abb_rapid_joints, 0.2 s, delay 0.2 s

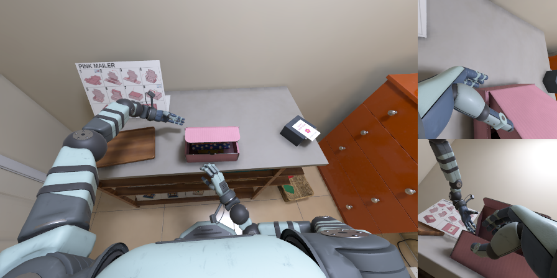R joints 12 36 89 111 -61 -8 -140, 361 1 891, 64 65 -41, 54 -1 84, 36, tips 13 15 104, 17 63 105, 3 64 105, -10 64 102. L joints 81 22 71 36 29 -59 -2, 618 98 937, -37 -91 -17, -65 13 74, 81, tips 12 11 103, 18 -87 105, 3 -89 105, -10 -90 102. Torso joints 775. Base. Head -4 56. Camera 125 -5 1496, 56 -4 -83, -7 -100 0
T_ROB_R: MoveAbsJ [12.0,36.1,89.2,111.1,-60.8,-8.3,-140.0], vmax, fine, tool0;
T_ROB_R: g_MoveTo 35.8;
T_ROB_R: Set_thumb [12.8,15.0,104.2];
T_ROB_R: Set_index [17.5,63.3,105.2];
T_ROB_R: Set_middle [3.4,63.5,105.1];
T_ROB_R: Set_ring [-10.5,63.7,101.8];
T_ROB_L: MoveAbsJ [81.1,21.8,70.6,35.6,29.4,-58.7,-2.1], vmax, fine, tool0;
T_ROB_L: g_MoveTo 80.6;
T_ROB_L: Set_thumb [12.4,10.7,103.1];
T_ROB_L: Set_index [17.9,-87.5,104.8];
T_ROB_L: Set_middle [3.5,-89.4,105.4];
T_ROB_L: Set_ring [-10.3,-89.9,102.1];
Set_torso [775.2];
Set_base [0.0,0.0,0.0];
Set_head [-4.0,55.9];

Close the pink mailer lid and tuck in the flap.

T_ROB_R: g_MoveTo 35.9;
T_ROB_R: Set_thumb [12.9,15.4,104.3];
T_ROB_R: Set_index [17.4,63.3,105.2];
T_ROB_R: Set_middle [2.7,63.5,105.1];
T_ROB_R: Set_ring [-10.5,63.7,101.9];
T_ROB_L: MoveAbsJ [78.2,19.1,77.0,29.7,35.4,-56.9,8.9], vmax, fine, tool0;
T_ROB_L: g_MoveTo 80.4;
T_ROB_L: Set_thumb [12.5,10.8,103.6];
T_ROB_L: Set_index [18.1,-89.5,104.0];
T_ROB_L: Set_middle [3.5,-89.6,105.4];
T_ROB_L: Set_ring [-10.3,-90.1,102.0];
Set_base [0.0,-0.1,0.0];
